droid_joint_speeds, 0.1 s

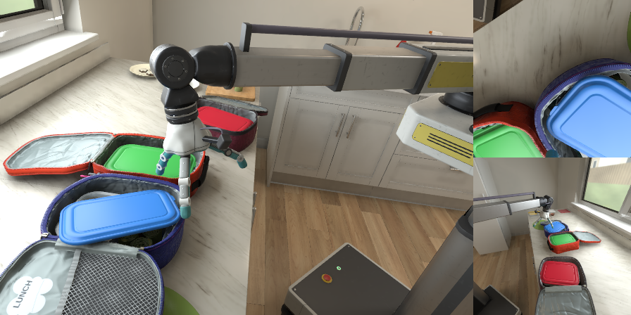R joints -70 197 207 11 -101 -5, 284 764 144, -24 -12 -96, 22 96 -17, 142, tips 0 -107 128, 93 54 131, -94 54 130. Torso joints 802. Camera -129 1070 554, 60 -59 -54, -64 -76 12

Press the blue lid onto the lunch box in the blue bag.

[0.00, 0.007, 0.007, -0.02, 0.00, -0.06, 0.00, 0.000, 0.000, 0.000, 0.000, 0.000, 0.000, 0.000, 0.000, 0.000, 0.000]
